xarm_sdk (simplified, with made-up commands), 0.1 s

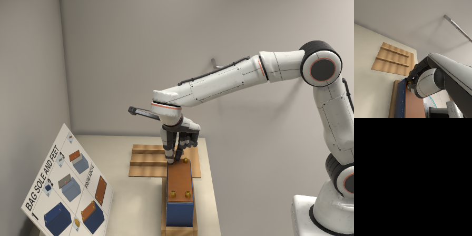R 599 -85 140, 2 0 -100, -21 -98 0, 5, tips 20 53 176, 34 79 178, 8 80 177, -14 57 86, -30 57 77. Base. Camera 431 1059 862, 12 -89 -45, -99 -16 4
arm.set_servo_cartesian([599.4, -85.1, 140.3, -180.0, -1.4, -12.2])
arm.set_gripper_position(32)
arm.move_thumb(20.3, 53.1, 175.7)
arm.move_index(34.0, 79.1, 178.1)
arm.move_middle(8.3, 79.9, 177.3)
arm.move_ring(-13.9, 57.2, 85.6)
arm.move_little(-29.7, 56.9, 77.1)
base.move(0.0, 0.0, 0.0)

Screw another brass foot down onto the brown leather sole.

arm.set_servo_cartesian([601.1, -85.9, 137.3, -180.1, -0.7, -37.1])
arm.set_gripper_position(0)
arm.move_thumb(24.1, 77.5, 166.4)
arm.move_index(30.9, 66.0, 173.3)
arm.move_middle(7.8, 68.2, 171.9)
arm.move_ring(-13.9, 58.1, 82.0)
arm.move_little(-29.8, 57.7, 74.5)
base.move(-0.2, 0.0, 0.0)
